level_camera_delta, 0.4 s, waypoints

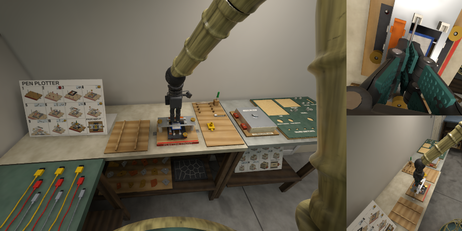R 9 452 540, 0 100 0, 8 0 -100, 2. Base. Head -3 39. Camera 550, 0 63 78, 100 0 0

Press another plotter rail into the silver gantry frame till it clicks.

R499501499500500500498 B500500500
